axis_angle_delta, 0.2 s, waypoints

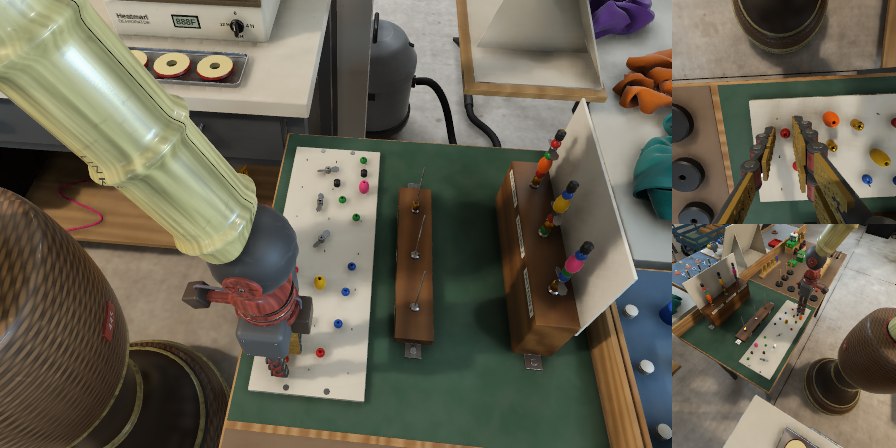R 474 -129 23, 0 0 -100, 26 96 0, 22. Camera 514 -365 665, 9 57 -82, 99 -16 -1

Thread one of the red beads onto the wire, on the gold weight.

position: 0.0 0.0 0.0; rotation: -0.98 0.17 0.08 0.3; gripper: 0.9
